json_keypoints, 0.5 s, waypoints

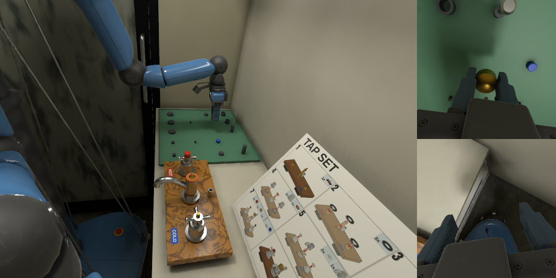R 344 -463 132, 18 -17 -97, -68 -73 0, 94. L 532 319 85, 8 1 -100, 10 -99 0, 31. Base. Camera 433 -507 511, 8 83 -56, 99 -2 11
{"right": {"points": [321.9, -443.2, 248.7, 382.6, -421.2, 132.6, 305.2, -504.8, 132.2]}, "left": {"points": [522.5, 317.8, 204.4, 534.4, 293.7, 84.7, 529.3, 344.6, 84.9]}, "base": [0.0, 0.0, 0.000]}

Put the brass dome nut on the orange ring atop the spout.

{"right": {"points": [321.6, -443.1, 248.8, 382.5, -421.0, 132.7, 305.0, -504.7, 132.2]}, "left": {"points": [484.1, 133.3, 238.8, 489.5, 110.5, 119.2, 498.0, 152.4, 119.2]}, "base": [-0.1, 0.1, 0.000]}
